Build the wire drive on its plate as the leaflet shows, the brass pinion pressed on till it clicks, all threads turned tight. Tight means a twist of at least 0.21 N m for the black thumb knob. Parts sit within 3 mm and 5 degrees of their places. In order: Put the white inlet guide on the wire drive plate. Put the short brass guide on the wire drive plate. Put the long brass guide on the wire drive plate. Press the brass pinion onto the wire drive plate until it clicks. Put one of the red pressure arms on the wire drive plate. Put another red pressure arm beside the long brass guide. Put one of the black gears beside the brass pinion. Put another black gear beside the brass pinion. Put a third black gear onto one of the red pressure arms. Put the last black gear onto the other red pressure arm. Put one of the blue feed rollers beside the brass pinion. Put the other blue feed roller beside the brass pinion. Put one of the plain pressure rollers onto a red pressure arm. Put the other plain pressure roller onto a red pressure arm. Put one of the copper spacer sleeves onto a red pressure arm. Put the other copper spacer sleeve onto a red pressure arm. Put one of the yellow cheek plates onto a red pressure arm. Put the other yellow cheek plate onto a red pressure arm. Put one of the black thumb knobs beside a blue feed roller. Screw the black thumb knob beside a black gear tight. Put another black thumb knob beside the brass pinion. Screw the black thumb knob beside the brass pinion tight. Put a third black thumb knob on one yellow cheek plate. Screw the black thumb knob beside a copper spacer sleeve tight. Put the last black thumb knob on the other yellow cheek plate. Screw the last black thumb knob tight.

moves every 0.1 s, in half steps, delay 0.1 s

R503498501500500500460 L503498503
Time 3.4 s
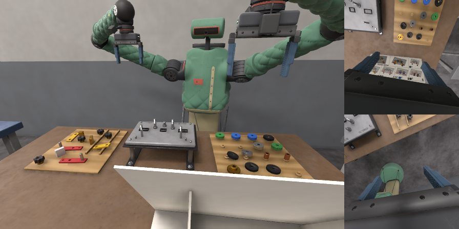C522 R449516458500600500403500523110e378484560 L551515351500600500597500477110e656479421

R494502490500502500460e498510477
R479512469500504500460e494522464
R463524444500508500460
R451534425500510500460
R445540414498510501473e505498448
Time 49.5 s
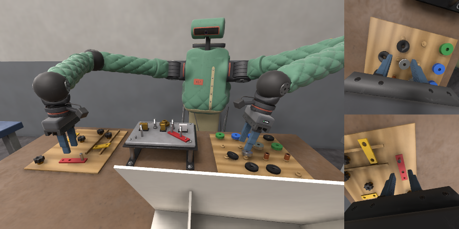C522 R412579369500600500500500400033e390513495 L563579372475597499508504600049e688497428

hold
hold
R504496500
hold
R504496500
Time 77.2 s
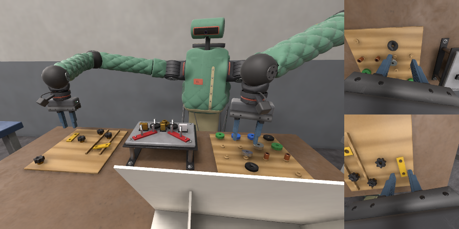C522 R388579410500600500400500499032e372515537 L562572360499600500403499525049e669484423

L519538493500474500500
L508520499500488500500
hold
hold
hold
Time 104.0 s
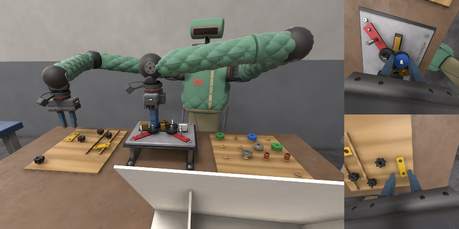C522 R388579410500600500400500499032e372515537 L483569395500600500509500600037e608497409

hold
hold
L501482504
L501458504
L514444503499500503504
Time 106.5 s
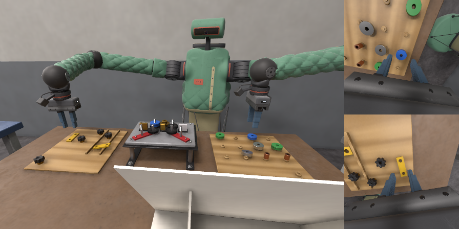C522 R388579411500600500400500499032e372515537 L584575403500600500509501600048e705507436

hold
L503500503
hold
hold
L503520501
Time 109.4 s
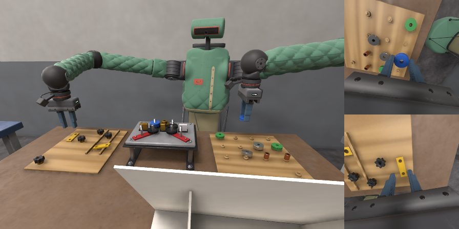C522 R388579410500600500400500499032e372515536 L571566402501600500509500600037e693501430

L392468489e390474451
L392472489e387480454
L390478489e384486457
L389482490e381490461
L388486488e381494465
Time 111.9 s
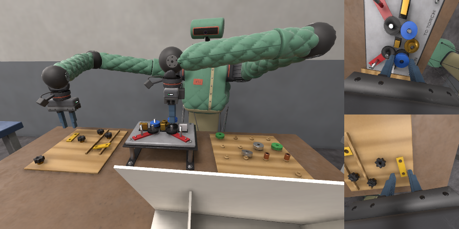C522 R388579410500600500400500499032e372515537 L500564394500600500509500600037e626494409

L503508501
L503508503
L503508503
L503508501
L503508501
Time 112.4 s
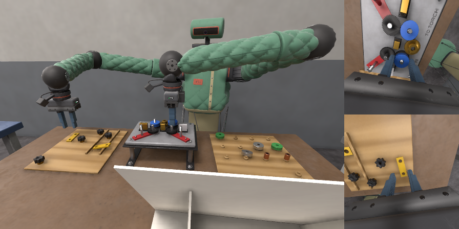C522 R388579410500600500400500499032e372515537 L500567394500600500509500600037e626496409

L503504501
hold
hold
L503498501500500500510
L503498501500500500507
hold
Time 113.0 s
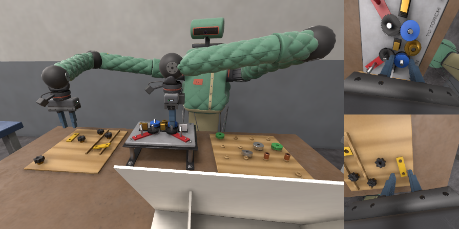C522 R388579410500600500400500499032e372515537 L500569394500600500509500600041e626496409

hold
L501482502
L501456502
L517440500498492501504
L543444494497476503500e528474511
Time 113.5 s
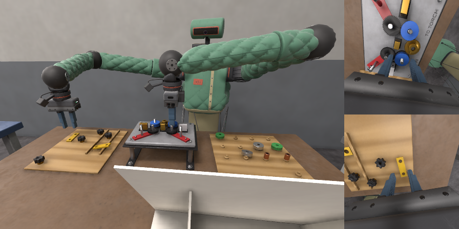C522 R388579410500600500400500499032e372515537 L500563393500600500508500600044e627493410

L574458486495458504500e560474515
L600484480493444505500e581486515
L618500473494434507500e602496518
L623508473495430509500e603502522
L623514473495430510500e605508525
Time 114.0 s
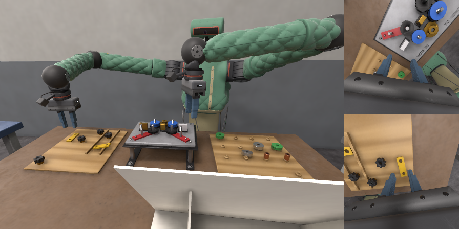C522 R388579410500600500400500499032e372514537 L521557389497600495468504595048e647488415

L619518475495430510500e602514529
L618524477495430510500e596518531
L618534477496430512500e594526532
L613544475497430514500e590532531
L603556477497434514500
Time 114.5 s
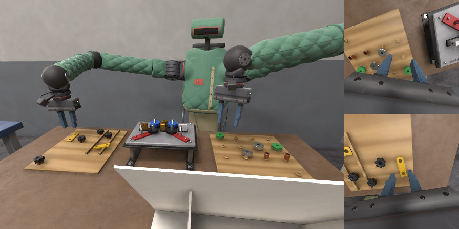C522 R388579410500600500400500499032e372515537 L553564382492599487416501554048e678490424

L580562484496442512500
L548556490497456510500
L520538496498472507500
L507516502
hold
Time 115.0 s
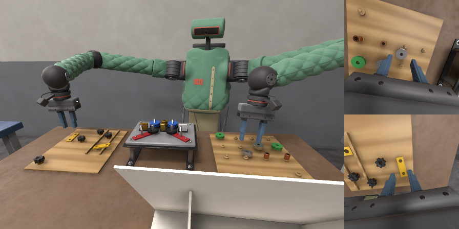C522 R388579410500600500400500499032e372515537 L570579377489598481401491510048e693499430

hold
L503498501
L500504500499500498500
L498514501496500495500
L496526500494500496500
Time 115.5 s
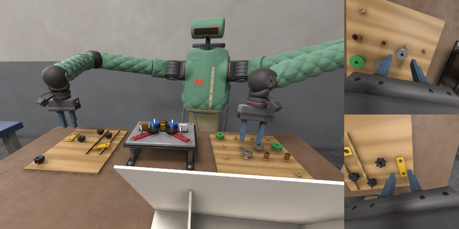C522 R388579410500600500400500499032e372515537 L570580377490598480401492510048e693499430

L497534497e478510483
L500538494e478510483
L501534491e480516482
L500526496
L502512499
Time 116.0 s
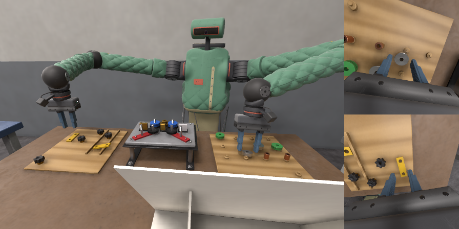C522 R388579410500600500400500499032e372515537 L569589376492597478401494510048e689501427

hold
hold
L501496502500500500460
L501498502500500500460
L503498501500500500460
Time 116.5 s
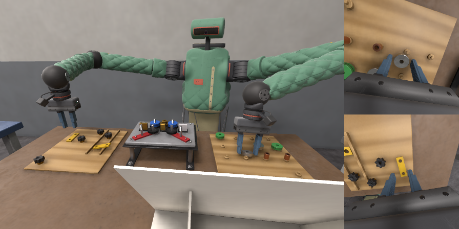C522 R388579410500600500400500499032e372515537 L569590375492597478401494510040e689502426

L503498501500500500460
hold
hold
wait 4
L503472503
L501442502
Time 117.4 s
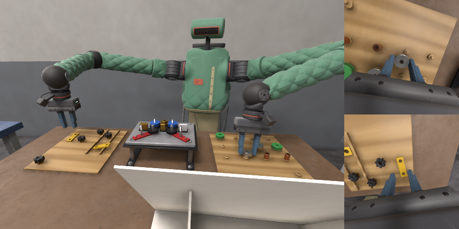C522 R388579410500600500400500499032e372515537 L569590375492597478401494510037e689502426

L495420504
L484414504502500499500e478468498
L455418507506500498500e448460484
L425428510507500497500e419460470
L404444512507500497500e398466461
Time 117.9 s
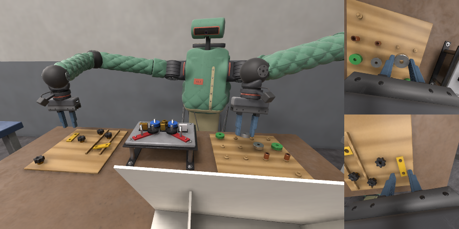C522 R388579411500600500400500499032e372515537 L559568377493598481401495510037e681491426

L393452512507500497500e389472460
L389462514508500499500e383480460
L388468516508500499500e380486463
L386472517507500497500e375492466
L384478516507500497500e372498469
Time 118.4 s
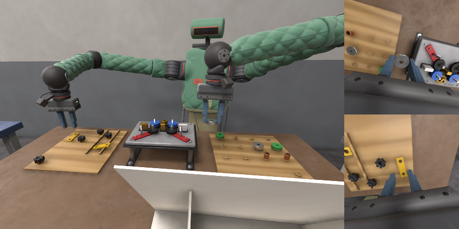C522 R388579410500600500400500499032e372515537 L528559380497599489400498509037e652484418

L381482515508500499500e367502473
L383484514508500499500
L386488515507500497500
L384492516506500498500
L394498514506500500500
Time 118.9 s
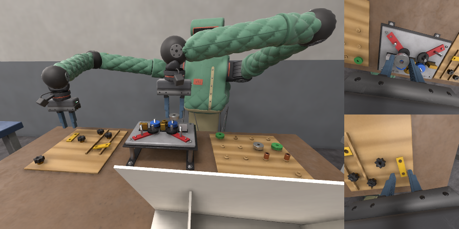C522 R388579410500600500400500499032e372515537 L499556383499600496400500509037e626483414

L408506513506500500500
L445522509
L481534505
L503524501
hold
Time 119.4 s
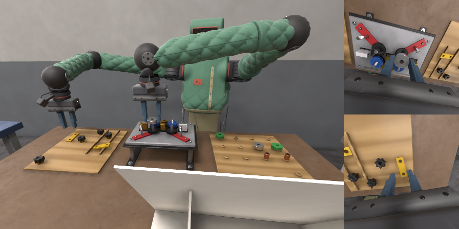C522 R388579410500600500400500499032e372514537 L482562385500600500400500509037e606489412

L503494501500500500500
hold
L501498502
L503502501
L503504503
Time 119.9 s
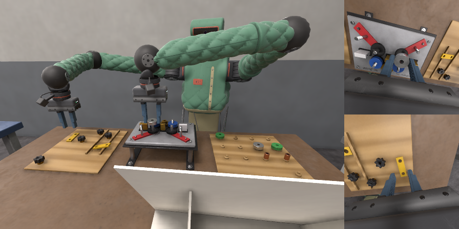C522 R387579411500600500400500499032e372515537 L482562386500600500400500509037e605489412

L503506503e482510498
L503506503
L503506503
L503508501
L503508501
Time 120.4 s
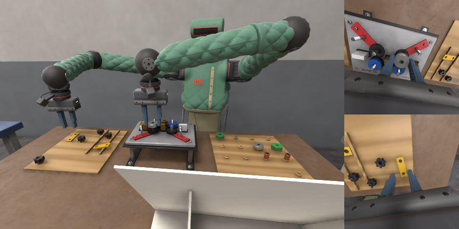C522 R388579410500600500400500499032e372515537 L482565386500600500400500509037e605489412

L503508501
L503508503
L503508503
L503508501
L503504501
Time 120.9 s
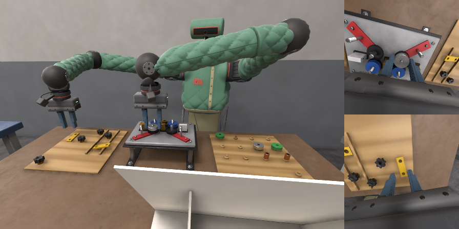C522 R388579410500600500400500499032e372515537 L482568386500600500400500509037e605490412

hold
hold
L503498501500500500510
L503498501500500500507
hold
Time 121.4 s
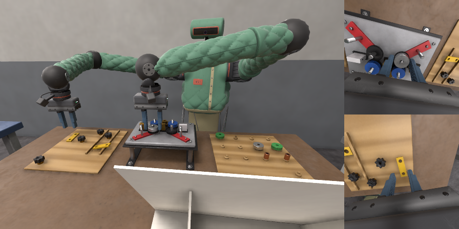C522 R388579410500600500400500499032e372515537 L482569386500600500400500509044e605491411

hold
L503486503
L503460503
L512440502500500500504
L537442502
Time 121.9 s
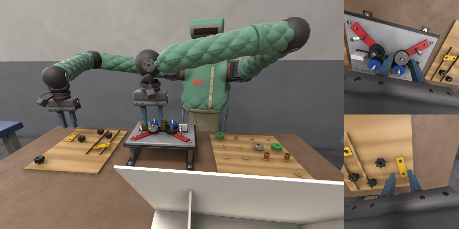C522 R388579410500600500400500499032e372514537 L483562386500600500400501509044e606488412

L567454501
L599476500
L617492501
L626500502e600502504
L630504503e604504508
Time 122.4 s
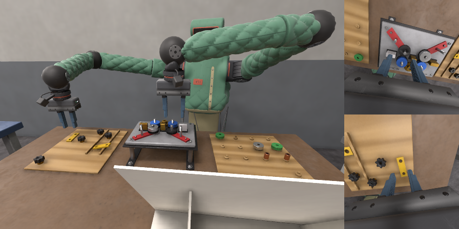C522 R388579410500600500400500499032e372514536 L505557386500600500400500509048e625484413

L630506502e608512511
L628510503e604518513
L630514502e606520518
L627516501
L629520501
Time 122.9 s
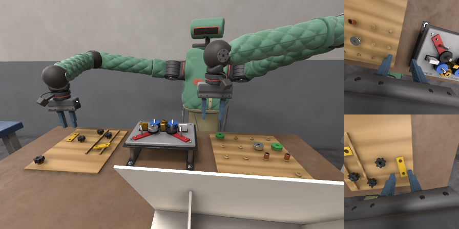C522 R388579410500600500400500499032e372515537 L540560386500600500400500509048e658485418

L626522502
L624528503e595532534
L623536501e592536537
L610544502e579544531
L593552502e563544524
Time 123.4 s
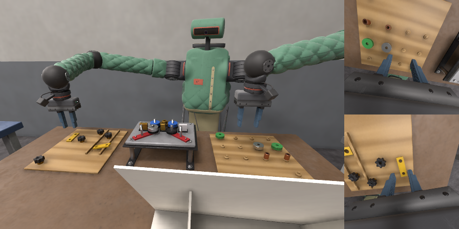C522 R388579411500600500400500499032e372515537 L576570386500600500400500509048e693496431

L559552503e537534511
L530542501e513524499
L512522502
hold
hold
